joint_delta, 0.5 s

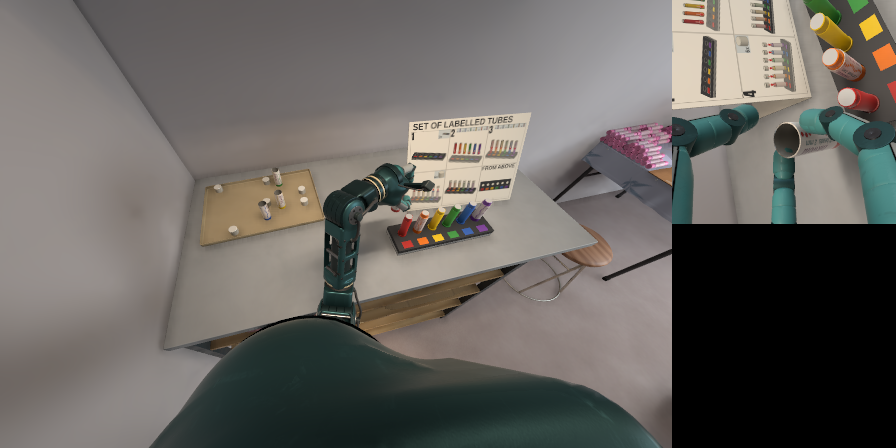R joints 24 22 131 -45 -71 -161, 455 -330 207, 31 -69 -65, -26 59 -76, 35, tips 0 -31 152, 20 12 153, -20 12 153. Torso joints 605. Base. Head -18 53. Camera 100 -23 641, 56 -19 -80, -32 -95 0

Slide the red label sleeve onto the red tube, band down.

R550493498495509506485t500499500i493496497m507496497
